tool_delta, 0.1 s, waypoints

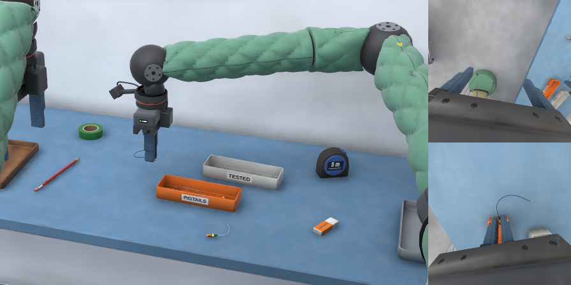R -109 734 1395, 0 100 0, 20 0 98, 8. L -278 493 986, 0 100 0, 24 0 97, 110. Camera 819, 2 45 89, 100 -4 0

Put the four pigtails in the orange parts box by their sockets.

R469496490500500466497 L500500501500500500500
